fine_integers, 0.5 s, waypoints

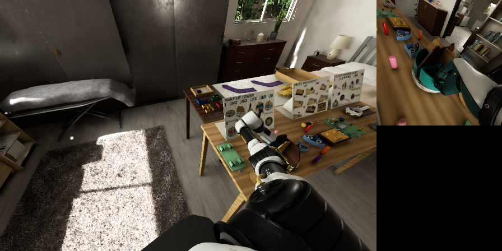R 233 -758 107, -1 -32 -95, -94 -32 12, 0, tips 15 39 124, 24 51 125, 6 52 125, -10 43 56, -22 42 51. Base. Head -34 43. Camera 60 -54 750, 60 -41 -69, -56 -83 0
23327,-75810,10702,23384,-16360,2634,0,1530,3880,12356,2352,5133,12512,622,5157,12466,-1036,4291,5557,-2191,4195,5074,0,0,0,-6000,7494

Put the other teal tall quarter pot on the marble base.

22857,-76135,10240,23894,-14518,2806,0,1912,7100,10743,1854,3277,11541,440,3599,11497,-1072,4242,5591,-2149,4192,5082,7,17,1,-5997,7496
